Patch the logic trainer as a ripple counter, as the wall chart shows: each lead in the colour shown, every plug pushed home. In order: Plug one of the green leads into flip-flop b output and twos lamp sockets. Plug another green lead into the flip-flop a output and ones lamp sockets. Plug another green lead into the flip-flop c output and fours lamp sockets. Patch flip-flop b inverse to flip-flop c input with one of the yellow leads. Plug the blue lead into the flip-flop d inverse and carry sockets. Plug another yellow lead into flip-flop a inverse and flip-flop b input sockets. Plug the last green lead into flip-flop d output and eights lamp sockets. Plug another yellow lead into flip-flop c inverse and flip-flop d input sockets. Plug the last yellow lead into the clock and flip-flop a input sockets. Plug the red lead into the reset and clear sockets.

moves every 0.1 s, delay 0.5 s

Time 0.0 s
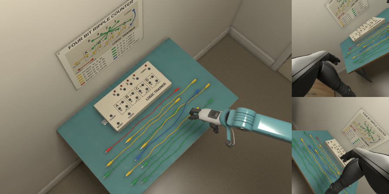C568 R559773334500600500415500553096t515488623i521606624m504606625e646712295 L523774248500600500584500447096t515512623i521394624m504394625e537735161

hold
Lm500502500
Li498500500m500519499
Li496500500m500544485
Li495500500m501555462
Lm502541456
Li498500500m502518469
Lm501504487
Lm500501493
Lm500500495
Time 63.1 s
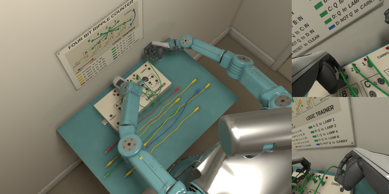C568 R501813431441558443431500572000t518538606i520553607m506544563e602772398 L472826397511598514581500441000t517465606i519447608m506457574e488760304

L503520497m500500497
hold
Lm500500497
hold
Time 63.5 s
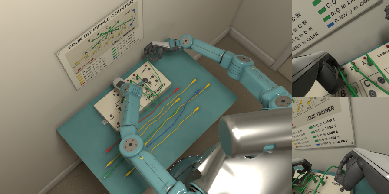C568 R501813430441558443431500572000t518538606i520553607m506544563e602772398 L472828397510598515581501441000t517463604i519446606m506456570e490762304

L503518497t501492499m500500498
L502510498499500500500t501495500i501505500m500500501
L501501500500501500500t500500502i499498502m500502504
L500499500t500503502i499494502m500500507
L500496500t500504502i499493502m500500506
L498487498m500499504e491490496
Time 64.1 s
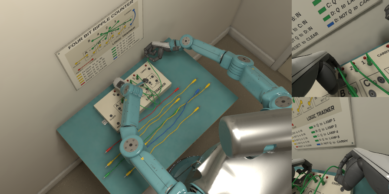C568 R502813430441558443431500572000t518538606i520553607m506544563e602772398 L472828397510598516581501441000t518463604i519446605m506456565e490762304

R500498498 L496477495501501499500m500500502e484486491
R497489491 L490471489503504496500m500500502e475486480
R493480481499500501500 L485470483505507494500
R489479469498500502500 L481481480506510492500
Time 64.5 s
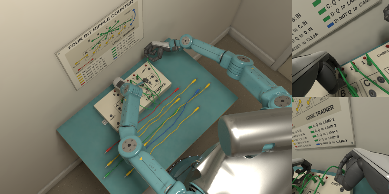C568 R501813431441558443431500572000t518538606i520553607m506544563e603772398 L472828397510598515580501440000t518465606i518442607m507457570e488762303

R485485458497500503500 L480493480506512491500
R483493453497499503500e507495504 L479501480507512490500
R483499452497499503500e500494503 L478502480508512490500
R485506457497500503500e496498500 L477503479507512490500
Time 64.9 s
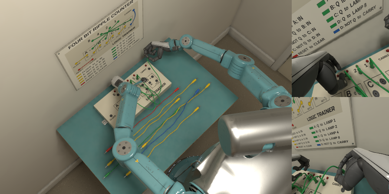C568 R501811429441558443431500572000t518538606i520553607m506544563e604772399 L470819394513598517579501438004t518467607i518439608m507457573e482757299

R488513464e493504496 L478503480507511491500
R493522478498500501500e493511492 L480505481507510492500
R497528490e493518488 L482505483506509493500
R499527498e496519487 L487504488504507495500
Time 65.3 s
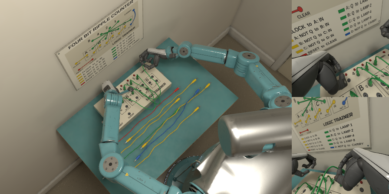C568 R495804412439553441430500572000t518538606i520553608m506544563e609770401 L462814386528593523568498426004t518467607i518439608m506457574e473757285

R500519500 L493503493503505497500
R500510500 L497502496
R500503500
hold
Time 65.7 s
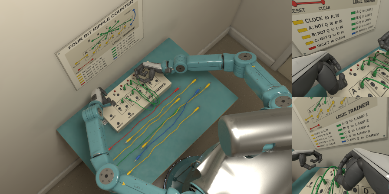C568 R490809397438550440430500572000t518538606i520553608m506544563e607771400 L453815377544586527555498416004t518467607i518439608m506457574e471761277

hold
hold
R501509499500500501500
R503517497
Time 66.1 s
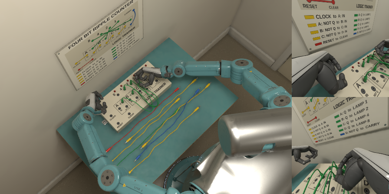C568 R490818397438549439430501572000t518538606i520553608m506544563e605777396 L450816373550582528548500413004t518467607i518439608m506457574e472764278

R503517497
R501511500
R501509501
R501507501
R501505501
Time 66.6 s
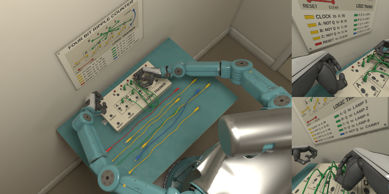C568 R490820396437549439430500572000t518538606i520553608m506544563e606781393 L450816373550582528548500413004t518467607i518439608m506457574e472764278

hold
R500500502
R501499505
R503498508500500498500
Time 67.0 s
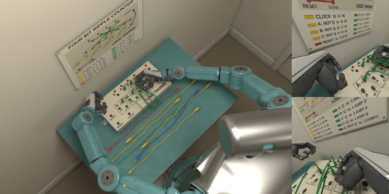C568 R491824396437549439430500572000t518538606i520553608m506544563e605783391 L450816373550582528548500413004t518467607i518439608m506457574e472764278

R506497510500500496500
R507497512501500495500
R506499512501500495500
R505502509501501496500
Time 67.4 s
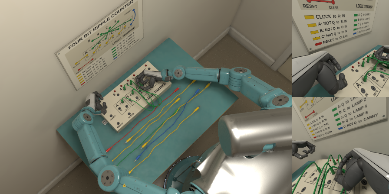C568 R491825396437549439430500572000t518538606i520553608m506544563e605784390 L450816373550582528548500413004t518467607i518439608m506457574e472764278

R505505507501501496500t500506498i500494496
R504507505504500493500
R504509504507499491500e495479513
R504507504506500493500e497483510
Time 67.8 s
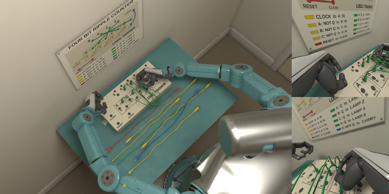C568 R493824400440552440430502572000t518538605i520553608m506544563e606781393 L450816373550582528548500413004t518467607i518439608m506457574e472764278

Re499494503
R503506502500500498500 L500500501
hold
hold
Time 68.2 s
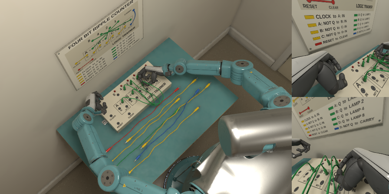C568 R494825402443558442431504572000t518538606i519554608m506544562e605777396 L450816373550582528548500413004t518467607i518439608m506457574e472764278

R501503501500500500500m500501500 L504499488498499503500
R500500501501500499500t501504498i501497497m500500502 L509498474495497506500
R501498499506500494500t500499500i500503499m500499504 L513498461494495508500
R501496499511500490500t500495501i499507500m500499509 L516497456493495509500
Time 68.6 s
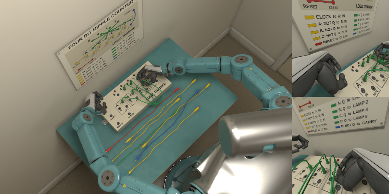C568 R494825403446564445431504572000t518538606i519553608m506544562e604772398 L450816373550582528549500413004t518467607i518439608m506457574e473764278

R500496500513500488500i499507500m500499506 L518497454493495510500
R500498501513500487500i499507500 L519497454493495510500
R499498500514500487500i499505500m500500503 L518498454492495509500
R499498500514499487500t500503500i500498500m500500504 L517499454492494509500
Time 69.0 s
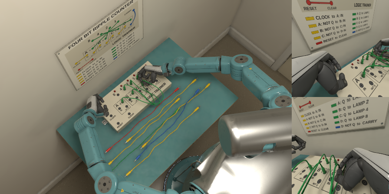C568 R494825403447564445430504572000t518538606i519554608m506545563e604772398 L452816368546585526550499414004t518467607i518439608m506457574e469763269

R499500500514499487500t500505500 L517501454492494510500e503491467
R499501500514500487500i501495500 L518504454492495510500
R499500499513500487500i501495500 L517507455493495509500
R499499499512500488500t500496500i501495500e480489496 L516511457493496508500
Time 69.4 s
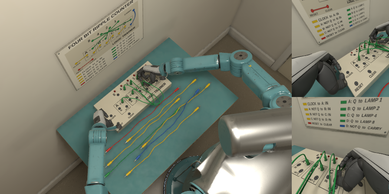C568 R495825403461583460431502572004t518533607i518561607m506543570e601766400 L459815345528594519558499419004t518467607i518439608m506457574e465755243

R499500500508500492500i500495500 L514512461494496507500
R500502500i500495500 L512512467495497506500
R501507499i501495500 L509509476496498505500
R502512499t500501499i500499499 L506506485497498503500
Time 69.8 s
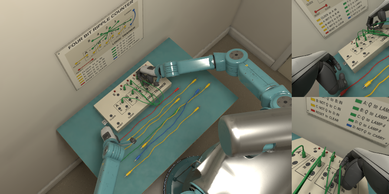C568 R495825404476594477431500572000t518537607i518559608m506543574e596764399 L465816327515598511565499424004t518467607i518439608m506457574e466753232

R502515498t500505498i500497498m500500499 L503503493498499501500
R503518496m500500497
R503519496
R503517496m500500497
